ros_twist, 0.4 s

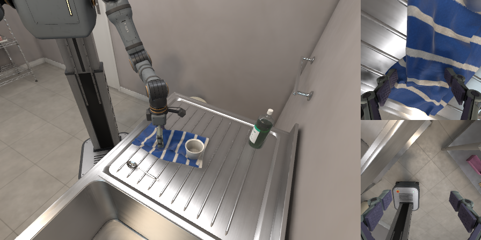R 641 -217 201, 0 0 -100, 0 -100 0, 106. L 512 331 10, 1 5 -100, 97 -25 0, 91. Camera 1059 226 601, -71 24 -67, 28 96 5

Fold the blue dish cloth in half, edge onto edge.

right_twist: {linear: {x: 0.000, y: 0.000, z: 0.000}, angular: {x: 0.00, y: 0.00, z: 0.00}}
right_gripper: {position: 0.106}
left_twist: {linear: {x: 0.010, y: -0.003, z: -0.006}, angular: {x: 0.01, y: -0.01, z: 0.00}}
left_gripper: {position: 0.096}
